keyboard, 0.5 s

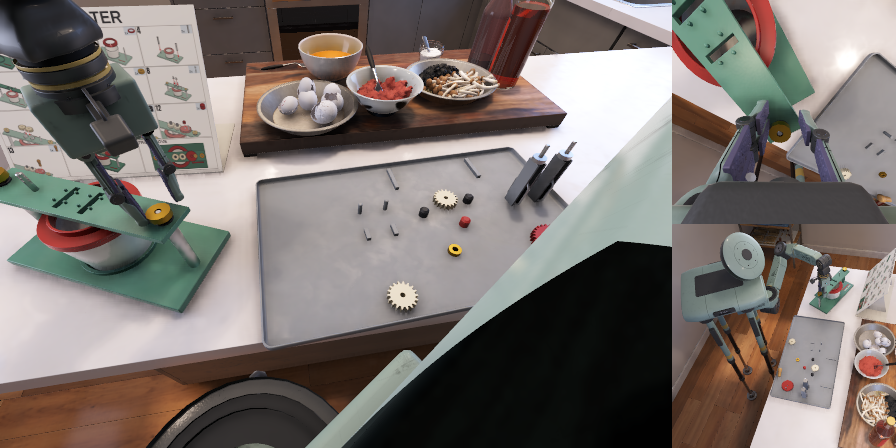R -237 272 270, -1 100 -1, 74 1 67, 38. Base. Head -40 50. Camera 422, 0 77 64, 100 0 0

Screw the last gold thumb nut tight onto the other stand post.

> a2 s3 q29 x22
